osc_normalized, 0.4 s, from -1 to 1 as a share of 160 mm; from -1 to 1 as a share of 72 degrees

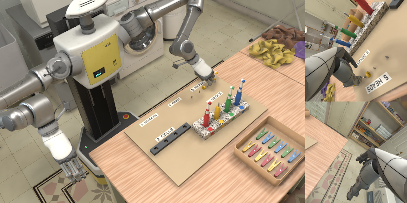R 553 -454 249, 0 0 -100, 98 -17 0, 104, tips 9 -10 133, 25 112 135, 7 113 135, -11 113 131. L 535 328 76, -3 41 -91, -100 5 5, 18, tips 15 -27 134, 16 -75 135, 7 -47 80, -11 -44 71. Base. Camera 1128 -572 1076, -51 45 -73, 70 71 -6

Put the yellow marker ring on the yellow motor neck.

[0.000, 0.002, 0.000, 0.000, 0.000, 0.000, -1.00, 0.000, 0.000, 0.000, 0.000, 0.000, 0.000, 0.000, 0.000, 0.000, 0.000, 0.000, 0.000, -0.042, -0.001, -0.102, 0.012, 0.003, -0.026, 0.66, 0.000, 0.000, 0.000, 0.000, 0.000, 0.000, 0.000, 0.000, 0.000, 0.000, 0.000, 0.000, 0.000, 0.000, 0.000]
